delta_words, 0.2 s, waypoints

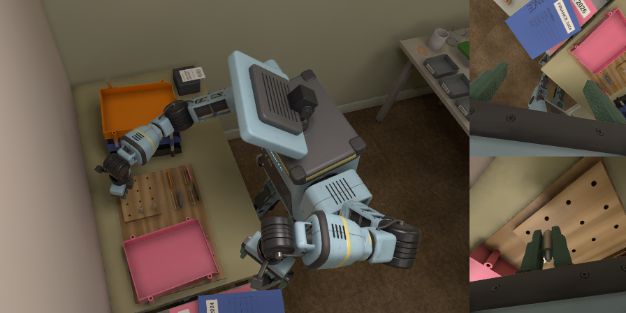R -312 1507 797, -1 100 0, 13 0 99, 14. L 158 1043 354, -1 100 0, -78 -1 62, 110. Base. Camera 1611, 7 83 55, 100 -8 0

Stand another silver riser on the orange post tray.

R right 3 up 54 away 15 cw 1 tipright 1 close 14 L right 0 B500500500
